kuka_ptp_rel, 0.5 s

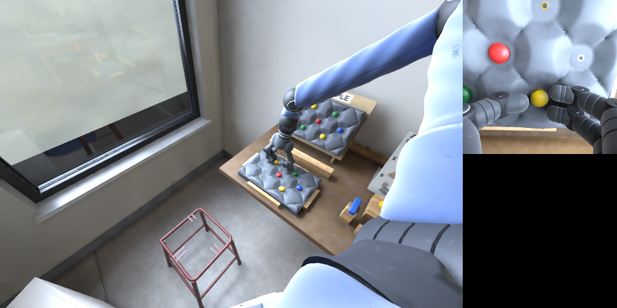R joints -57 123 20 109 -44 3 112, 641 -535 44, 4 1 -100, 93 36 4, 24, tips 0 -26 158, 15 21 161, -15 20 161. Torso joints 746. Base. Head -25 44. Camera 130 -43 765, 65 -30 -70, -42 -91 0

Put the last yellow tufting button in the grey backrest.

PTP_REL {A1 1.08, A2 -0.17, A3 0.17, A4 0.25, A5 -0.36, A6 0.30, A7 0.07}
GRIP(23.1)
